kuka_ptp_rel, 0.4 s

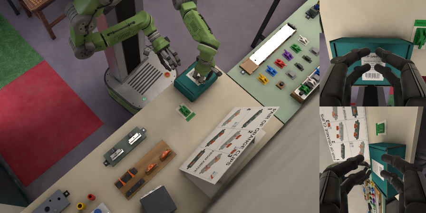R joints -69 -50 25 119 86 99 52, 355 -112 132, 89 -17 -43, -42 9 -90, 31, tips 18 -23 147, 18 24 146, -18 23 147, -18 -23 147. L joints -33 0 59 46 133 127 -108, 495 -59 104, 7 -1 -100, -9 -100 0, 8, tips 19 11 147, 18 -12 146, -18 -11 147, -18 11 146. Torso joints 745. Base. Camera 758 -706 1364, -24 29 -93, 76 65 1

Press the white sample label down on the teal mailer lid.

R: PTP_REL {A1 -3.08, A2 -4.06, A3 -1.43, A4 2.30, A5 -3.66, A6 3.85, A7 3.56}
L: PTP_REL {A1 -1.96, A2 -7.73, A3 3.46, A4 4.52, A5 -1.25, A6 2.50, A7 0.36}
L: GRIP(0.0)
L: SET_thumb({thumb_x 0.0, thumb_y -12.3, thumb_z -5.0})
L: SET_index({index_x 0.0, index_y 15.8, index_z -7.2})
L: SET_middle({middle_x 0.0, middle_y 15.8, middle_z -7.4})
L: SET_ring({ring_x 0.0, ring_y -15.4, ring_z -6.6})
